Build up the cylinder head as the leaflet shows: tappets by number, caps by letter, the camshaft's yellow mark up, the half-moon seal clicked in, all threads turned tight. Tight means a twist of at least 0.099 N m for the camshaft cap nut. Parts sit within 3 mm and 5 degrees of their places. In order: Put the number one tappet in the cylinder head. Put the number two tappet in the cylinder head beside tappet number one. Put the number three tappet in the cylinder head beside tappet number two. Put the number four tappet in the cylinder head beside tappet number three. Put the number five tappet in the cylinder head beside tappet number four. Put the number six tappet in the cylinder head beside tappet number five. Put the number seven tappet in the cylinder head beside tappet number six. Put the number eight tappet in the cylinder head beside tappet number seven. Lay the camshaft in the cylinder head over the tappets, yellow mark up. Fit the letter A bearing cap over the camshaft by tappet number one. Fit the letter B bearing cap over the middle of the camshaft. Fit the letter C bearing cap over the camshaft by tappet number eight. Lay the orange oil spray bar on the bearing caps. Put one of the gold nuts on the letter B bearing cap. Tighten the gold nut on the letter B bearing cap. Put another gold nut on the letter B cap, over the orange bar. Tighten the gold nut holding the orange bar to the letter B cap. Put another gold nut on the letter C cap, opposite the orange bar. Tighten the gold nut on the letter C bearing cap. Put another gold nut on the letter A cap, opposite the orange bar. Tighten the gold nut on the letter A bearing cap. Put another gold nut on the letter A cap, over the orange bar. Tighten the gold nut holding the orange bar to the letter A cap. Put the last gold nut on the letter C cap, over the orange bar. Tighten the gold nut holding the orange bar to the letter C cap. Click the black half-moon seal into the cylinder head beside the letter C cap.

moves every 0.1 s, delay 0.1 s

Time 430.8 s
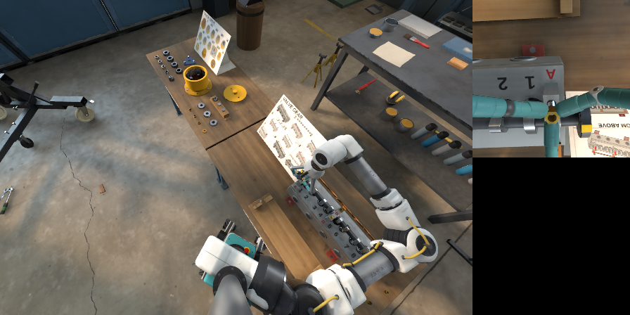C563 R580707320500600500502500600008t500490666i509506667m490506667e632651251

R499504499
R499505499
R498505500
R498505500500504501500
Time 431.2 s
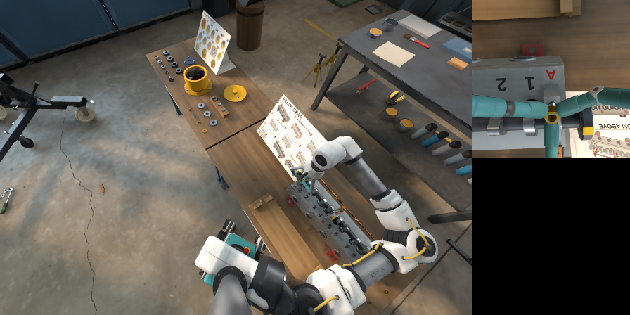C563 R580708320500600500502500600008t500490666i509506667m490506667e632652251

R498503500500524501500
R499502499500547500500
R499500499500565500500
R499499499500573500500
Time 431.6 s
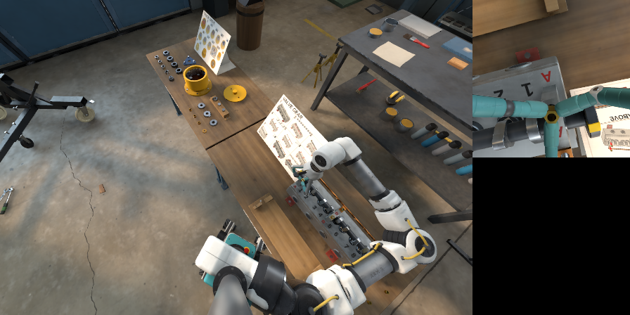C563 R580710320500600500532500595008t500490667i510505667m491506666e632653250

R499499499500576500500
R499499499500577500500e501497497
R499499499500577500500
R499499499500577500500
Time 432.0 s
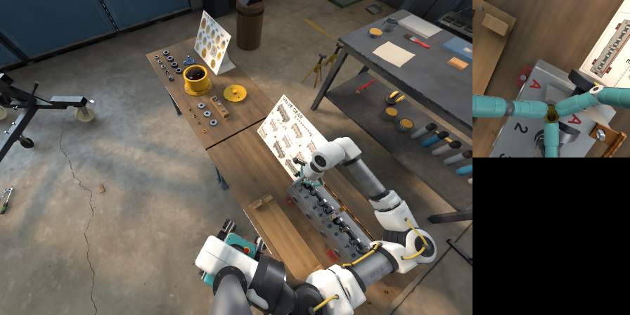C563 R580710320500600500592500539008t500490667i510505667m491506666e632653250

R499499499500576501500
R499499499500576501500
R499499499500577500500
R499499499500577500500
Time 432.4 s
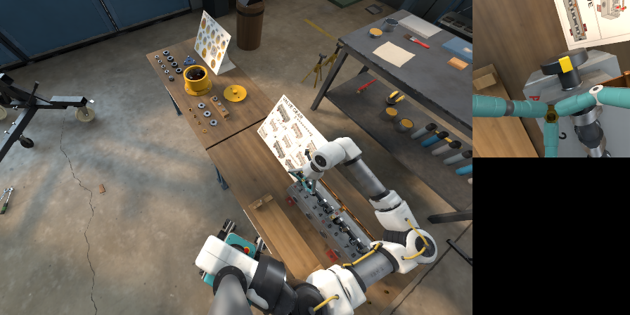C563 R580710320499600500590501457008t500490667i510505666m491505666e632653250

R498499499500577500500e501498498
R499499499500577500500
R499499499500577500500
R499499499500576500500
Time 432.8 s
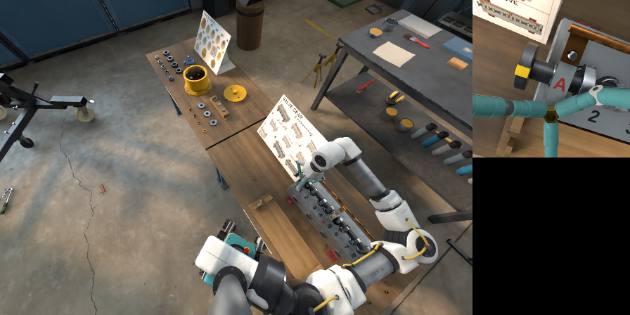C563 R580710320500600500525500403008t500490667i510505666m491505666e632652250

R498499499500576500500
R498499499500576500500
R498499499500577500500e502498496
R498499499500577500500
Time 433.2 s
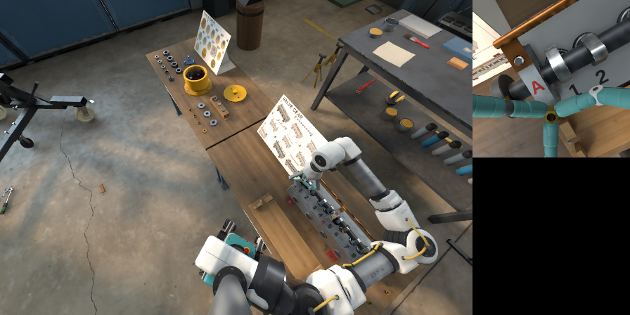C563 R580710320500600500444500417008t500490667i509505666m491505666e632652250

R498499499500577500500
R498499499500577500500
R498499499500577500500
R498499499500574500500
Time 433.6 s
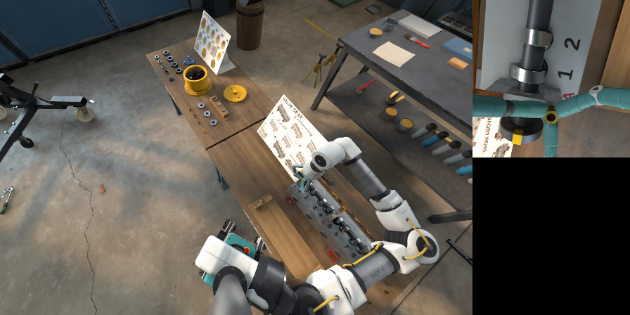C563 R580710320500600500401500489008t500490667i509505666m490505666e632652250

R498499499500562500500
R498499499500549500500
R498499499500538500500e502498496
R498499499500533500500
